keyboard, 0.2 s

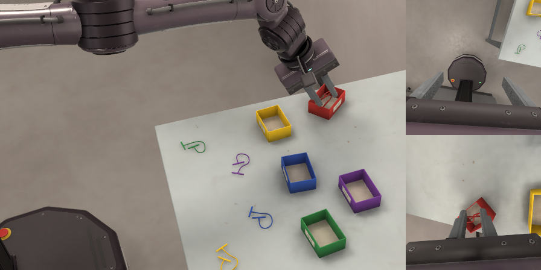R 163 834 951, 42 90 10, -88 43 -21, 24. L -213 590 1089, 0 100 0, 32 0 -95, 110. Camera 887, -7 69 72, 99 10 0

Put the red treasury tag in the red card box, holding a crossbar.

R> r1 z15
